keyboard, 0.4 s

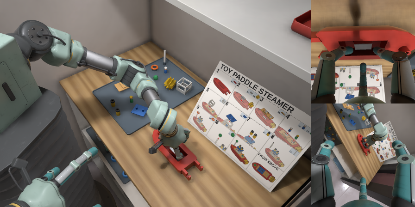R -183 554 270, 42 53 73, 91 -26 -33, 142, tips 0 -82 147, 71 41 147, -71 41 147. L 78 832 539, 26 94 20, -89 15 42, 51, tips 0 37 147, 32 -18 146, -25 -14 144. Base. Camera 881, -1 74 67, 100 1 0

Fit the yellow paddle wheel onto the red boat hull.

L> r18 w1 z4 middle -5 -3 2
